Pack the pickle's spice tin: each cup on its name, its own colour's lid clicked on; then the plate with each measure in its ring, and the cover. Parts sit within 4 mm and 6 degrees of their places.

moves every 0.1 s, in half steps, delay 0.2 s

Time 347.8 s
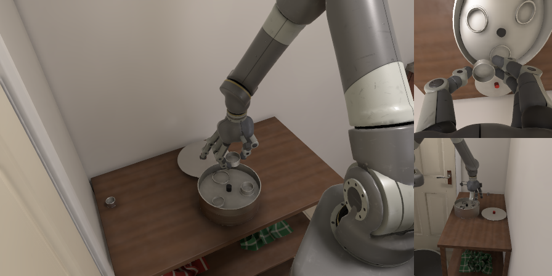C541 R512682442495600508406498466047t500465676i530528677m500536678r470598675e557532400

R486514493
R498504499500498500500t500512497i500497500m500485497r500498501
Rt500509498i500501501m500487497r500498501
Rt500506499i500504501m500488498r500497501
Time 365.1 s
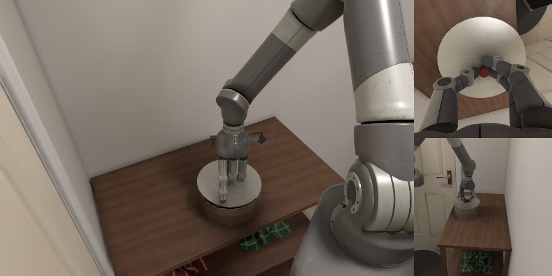C541 R512685425494600492506492400016t500481675i530504674m500521679r470594676e571537408

R501502498501500496500
R498502499500500494500
R497504501501500492500
R497508501500500494500
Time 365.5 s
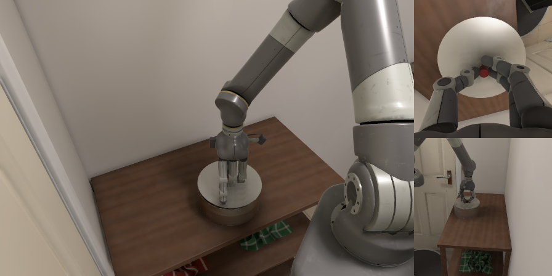C541 R512686425497600492505492400016t500481675i530504674m500521679r470594676e569537408

hold
R500500500501500498500
hold
hold
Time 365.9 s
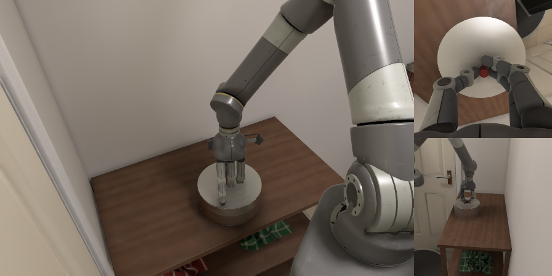C541 R511687425500600493505493400016t500481675i530504674m500521679r470594676e566538408

R500502500t500508497m500484494
R500502500500502500500t500503499m500495498
Rt500499500i500501500m500501500
R501502498502500501500t500498500i500502500m500502500
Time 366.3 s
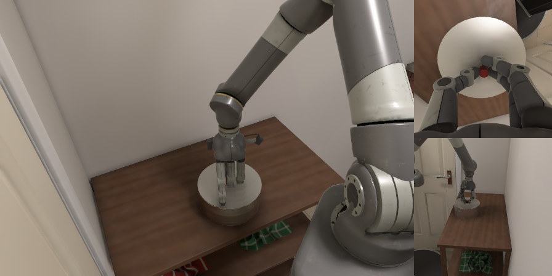C541 R511687425501600493505493400017t500481675i530504674m500521679r470594676e565538408

R502500494506500500500t500496500i500504500m500503500
R501500492509500499500t500495500i500505500m500503499
R498496493508500501500t500491500i500515502m500504499r500514493
R499490496506500500500t500491501i500515504m500502500r500520489
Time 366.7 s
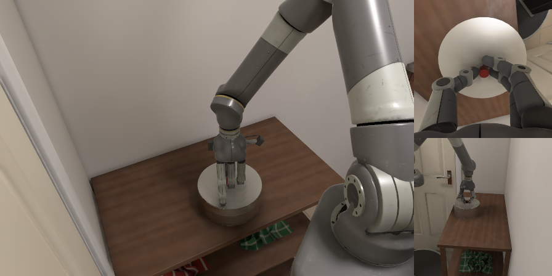C541 R512687424501600498505498400025t500477675i530509674m500525679r470595676e563536406

R501472498504500501500t500495501i500513504m500501500r500522486
R500450500502500501500t500496501i500511503m500503500r500516489e527472473
R503426497t500490500i500516501m500511499r500511491
R506412494t500482500i500522500m500519499r500506495
